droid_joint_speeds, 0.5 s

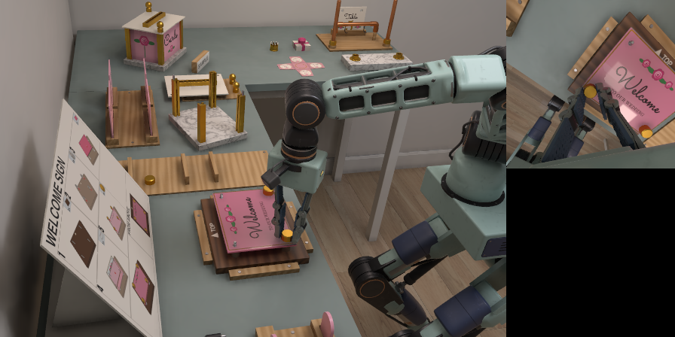R joints -56 44 -65 86 40 76 112, 543 138 70, 0 -1 -100, 81 -58 0, 23. Torso joints 187. Base. Camera 823 893 761, -21 -80 -57, -97 21 6

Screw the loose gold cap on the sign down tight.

[0.00, 0.01, 0.00, -0.01, 0.00, 0.01, 0.02, 0.72, 0.000, 0.000, 0.000, 0.000]
